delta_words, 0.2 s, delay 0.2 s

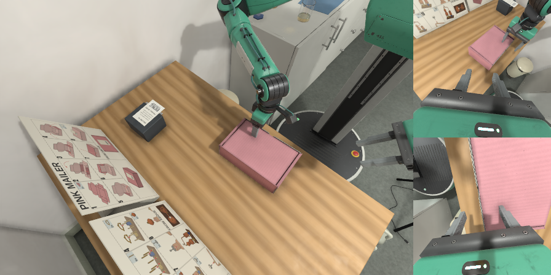R 166 684 431, 0 100 -1, -63 -1 -77, 78. L 392 537 243, -70 70 12, 15 -1 99, 50. Base. Camera 770, -5 87 49, 100 6 0

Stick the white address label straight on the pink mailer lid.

R left 30 up 68 away 15 tipnear 3 tipleft 3 close 3 L right 0 B500500500
